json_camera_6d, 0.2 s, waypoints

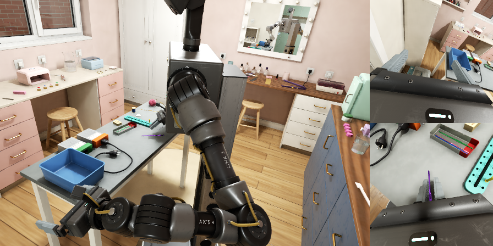R -218 25 1528, -75 65 10, -29 -46 84, 13. L -319 215 604, -90 3 44, 37 -48 79, 110. Base. Camera 811, 8 -88 -46
{"right": {"position": [-0.218, 0.025, 1.528], "rotation": [-0.594, -0.597, -0.539, -0.292, -0.464, 0.836], "gripper": 0.013}, "left": {"position": [-0.319, 0.215, 0.604], "rotation": [-0.239, -0.876, -0.419, 0.373, -0.481, 0.793], "gripper": 0.110}, "base": [0.000, 0.000, 0.000]}

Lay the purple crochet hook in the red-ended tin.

{"right": {"position": [-0.200, 0.033, 1.528], "rotation": [-0.605, -0.621, -0.499, -0.221, -0.472, 0.854], "gripper": 0.013}, "left": {"position": [-0.320, 0.215, 0.604], "rotation": [-0.237, -0.876, -0.419, 0.373, -0.480, 0.794], "gripper": 0.110}, "base": [0.000, 0.000, 0.000]}
